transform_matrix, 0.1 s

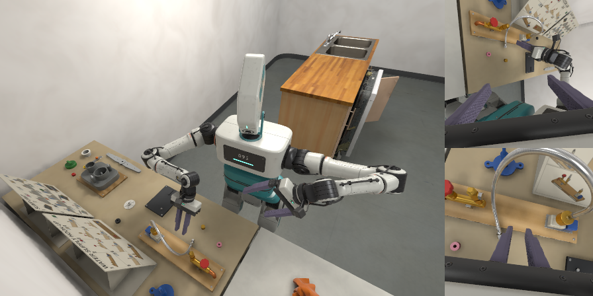R 470 -158 95, 43 -6 -90, 0 -100 6, 28. L 332 143 315, 8 -77 -63, 8 -62 78, 128. Base. Camera 825 302 1033, -65 -39 -65, -48 88 -5
right matrix: 0.905 -0.002 0.425 0.470 0.026 -0.998 -0.060 -0.158 0.424 0.065 -0.903 0.095; gripper: 0.028
left matrix: 0.993 0.082 0.079 0.332 0.113 -0.622 -0.775 0.143 -0.014 0.779 -0.627 0.315; gripper: 0.128
base: 0.000 0.000 0.000

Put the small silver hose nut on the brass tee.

right matrix: 0.971 0.061 0.231 0.463 0.067 -0.998 -0.020 -0.128 0.230 0.035 -0.973 0.083
left matrix: 0.994 0.082 0.079 0.332 0.113 -0.621 -0.776 0.143 -0.015 0.780 -0.626 0.315
